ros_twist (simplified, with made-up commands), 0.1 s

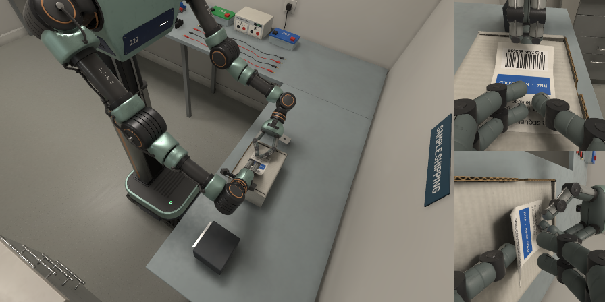R 583 -55 128, -2 87 -50, -1 50 87, 18, tips 0 -21 146, 12 15 147, -12 15 146. L 574 35 114, 3 -87 -49, -100 -3 -1, 3, tips 0 11 145, 12 -10 147, -12 -8 145. Base. Camera 689 -538 882, -25 54 -81, 86 51 7

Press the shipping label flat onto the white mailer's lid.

right_twist: {linear: {x: 0.000, y: -0.008, z: 0.001}, angular: {x: 0.00, y: 0.00, z: 0.00}}
right_gripper: {position: 0.017}
right_thumb: {thumb_x: 0.000, thumb_y: 0.000, thumb_z: 0.000}
right_index: {index_x: 0.000, index_y: 0.000, index_z: 0.000}
right_middle: {middle_x: 0.000, middle_y: 0.000, middle_z: 0.000}
left_twist: {linear: {x: -0.004, y: 0.006, z: -0.003}, angular: {x: 0.00, y: 0.00, z: 0.00}}
left_gripper: {position: 0.005}
left_thumb: {thumb_x: 0.000, thumb_y: 0.000, thumb_z: 0.000}
left_index: {index_x: 0.000, index_y: 0.000, index_z: 0.000}
left_middle: {middle_x: 0.000, middle_y: 0.000, middle_z: 0.000}
cmd_vel: {linear: {x: 0.000, y: 0.000}, angular: {z: 0.00}}
